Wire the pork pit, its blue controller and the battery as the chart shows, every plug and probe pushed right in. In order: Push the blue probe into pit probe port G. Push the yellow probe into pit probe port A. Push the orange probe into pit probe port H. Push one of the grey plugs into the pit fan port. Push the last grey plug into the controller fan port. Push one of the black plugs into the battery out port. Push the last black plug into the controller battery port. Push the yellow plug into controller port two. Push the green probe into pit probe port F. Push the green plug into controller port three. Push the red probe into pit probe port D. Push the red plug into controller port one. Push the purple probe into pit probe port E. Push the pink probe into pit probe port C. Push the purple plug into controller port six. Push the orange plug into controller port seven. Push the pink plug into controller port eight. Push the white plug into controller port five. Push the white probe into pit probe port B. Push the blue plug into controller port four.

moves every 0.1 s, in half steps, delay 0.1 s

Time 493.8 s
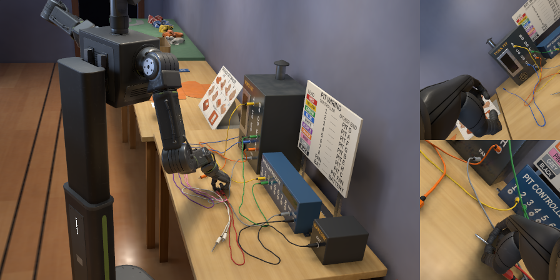C525 R526752662499600500595501530000t515532590i517544591m505536560r492534553l483532549e484677588 L440662766533594508408534479013t514478590i514442592m505463562r492466555l482467550e341591747

Rr500500498
Rm500500497r500500498l500500498
Rr500500498l500500498
R501500497
Ri501496498m500500498r500500498l500500498
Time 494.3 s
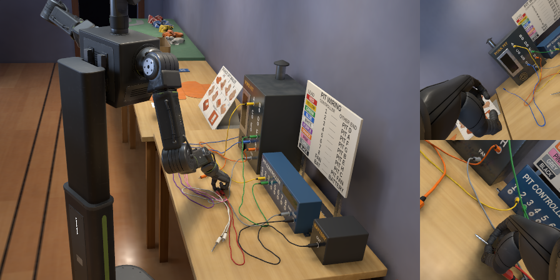C525 R526751662499600500595501530000t515532590i516544591m505537556r492534551l483533546e484677588 L440662766533594508408534479013t514478590i514442592m505463562r492466555l482467550e341591747

hold
hold
R499500503t501507496i501494496m500501499r500501499l500501499
R497500511t501508496i501493496m500501499
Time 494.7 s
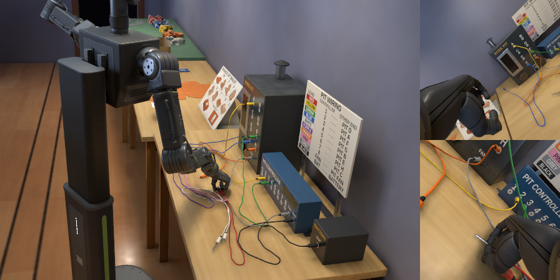C525 R526751662499600500595501530000t515532590i516544591m506537554r492534549l482533544e484677588 L439662766533594508408534479013t514478590i514442592m505463562r492466555l482467550e341591747

R494498525m500501499r500501499
R490498537i501493496l500501499
R489498547r499501499
R486500553
